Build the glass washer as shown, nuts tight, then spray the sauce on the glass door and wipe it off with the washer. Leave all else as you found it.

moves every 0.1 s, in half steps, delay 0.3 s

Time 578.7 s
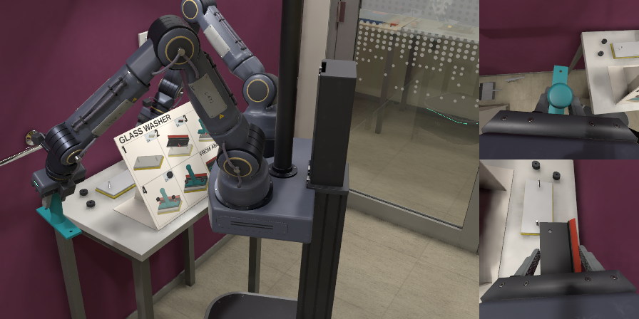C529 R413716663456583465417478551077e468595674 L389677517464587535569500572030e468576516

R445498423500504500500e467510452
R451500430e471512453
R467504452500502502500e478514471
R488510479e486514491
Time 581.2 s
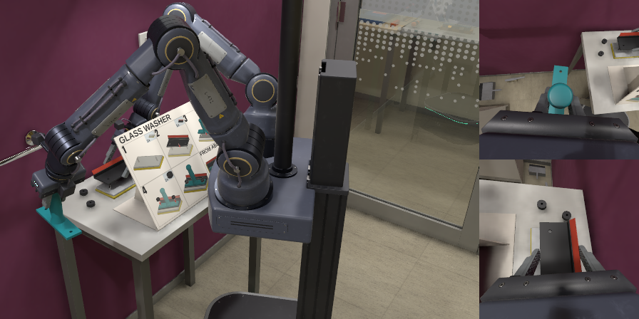C529 R399719627454583467420477555077e455599656 L389677517464586535569500572030e468576516

R504516501493500492500e494522529
R504518501492500490500e494524529
R502516502494500491500e493518513
R502510502495500493500e491512494
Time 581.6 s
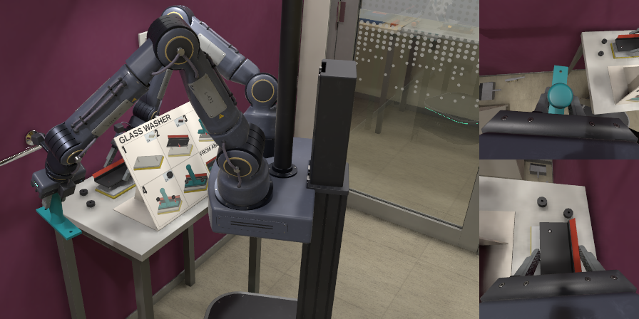C529 R399722627456583466419480555077e454602658 L389677517464586535569500572030e468576516

R502504500
hold
hold
R504502499500500500510
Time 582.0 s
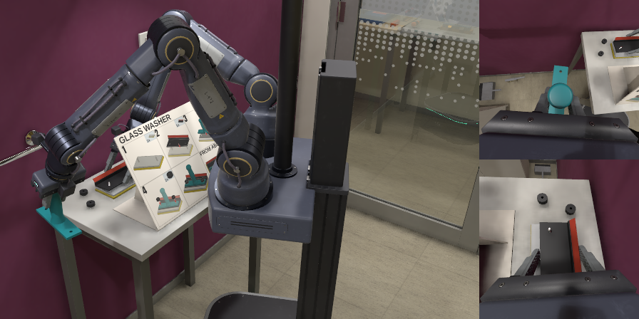C529 R399726627461584462418487556077e452605661 L389677517464586535569500572030e468576516

hold
hold
R502502500
R502500500
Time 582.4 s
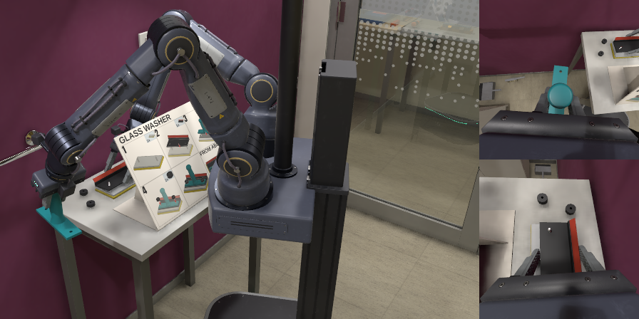C529 R399726627461584462418487556078e452605661 L389677517464586535569500572030e468576516

R500492500
R498478498
R496462491500502498500
R493456486499504496488
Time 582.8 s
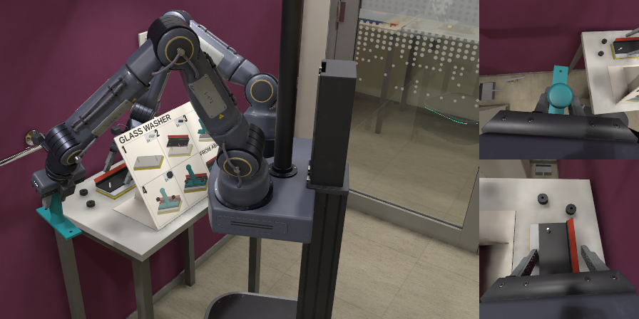C529 R399726627462584462418488556086e452605660 L389677517464586535569500572030e468576516

R486462479493508492500
R481472474490512488473
R476480466490518481500
R471486463492522482487
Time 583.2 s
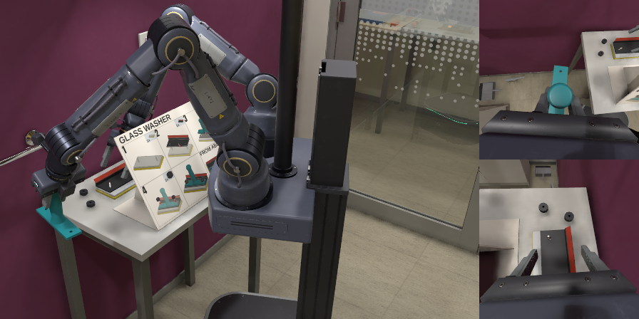C529 R397718625463585462419490558086e454600653 L389677517464586535569500572030e468576516

R466492466497524483500
R463496474503524486494
R458502475511526488500
R457506479516526491497
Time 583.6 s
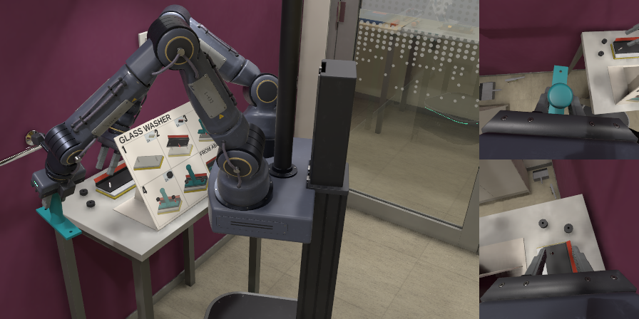C529 R391715618468586461427504569051e453598639 L389677517464586535569500572030e468576516

R464504484516520493500
R475502491511516496500
R488500498506510499500
R498500500
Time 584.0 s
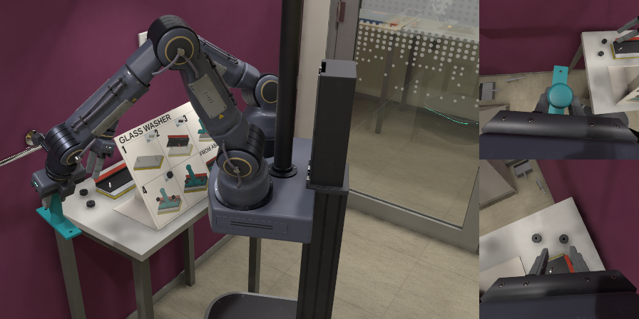C529 R382715612469592474441503581042e452603620 L389677517464586535569500572030e468576516

hold
hold
R502498500
hold
hold
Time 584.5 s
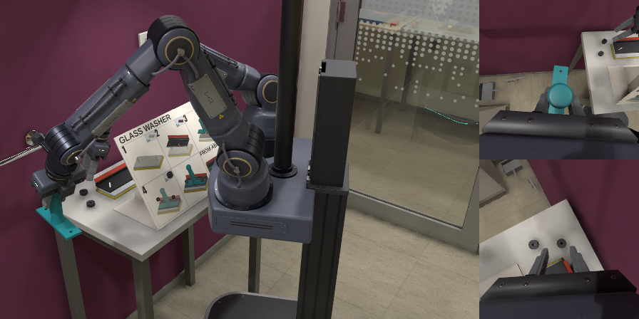C529 R379716612469593479446501584042e452606612 L389677517464586535569500572030e468576516

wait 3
R503498503
hold
hold
R502500502
hold
R502500502
R498510500
R492522498
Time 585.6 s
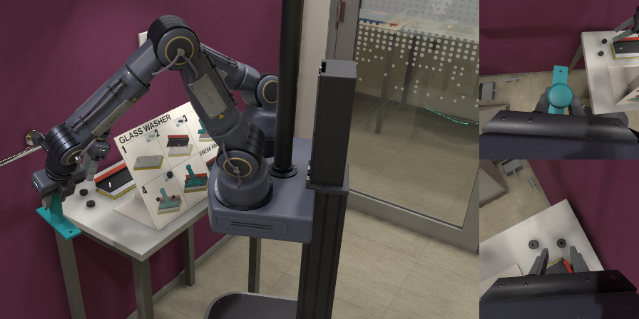C529 R380716612469593479446501584042e452606612 L389677517464586535569500572030e468576516

R486538497502500500500
R482548498502498500497
R486548499
R492542500500500502500
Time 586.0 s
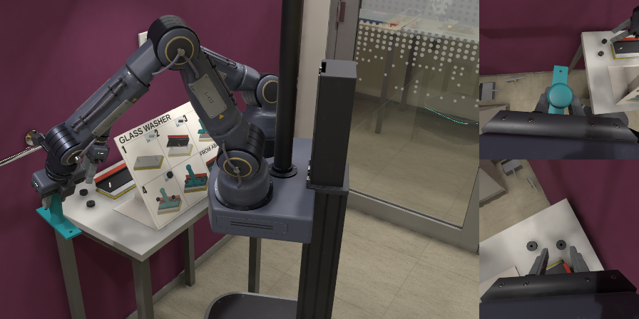C529 R379718611469593479446501584042e451608612 L389677517464586535569500572030e468576516

R498528500500500502496
R500516500
R502508502
hold
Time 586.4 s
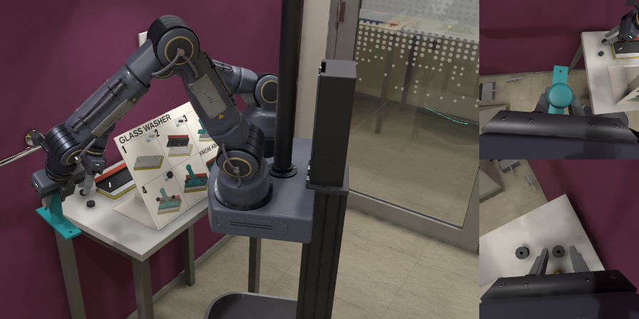C529 R375729611469593480445500584040e446617612 L389677517464586535569500572030e468576516

hold
R504498501500500500462
hold
hold
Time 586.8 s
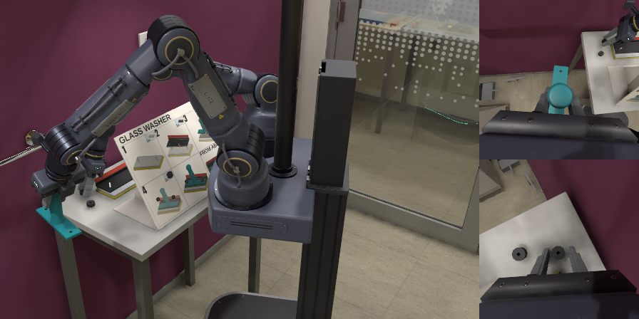C529 R375731611469593480445500584038e445618613 L389677517464586535569500572030e468576516

hold
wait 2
R502482502 L501498525498506500500
R502466502 L497496553498514498500
R505448505 L493496582497524497500
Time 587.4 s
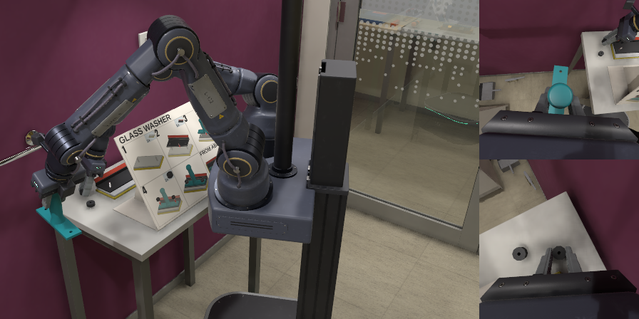C529 R375731611469593480445500584025e446618613 L389677517464586535569500572030e468576516

R512438511500498500500 L491496602497530497500
R528440522500494500500e524448511 L491496612497534497500
R547454539500490500500e522446529 L492496613497534497500
R565464552498484500500e522442552 L492496613497534497500
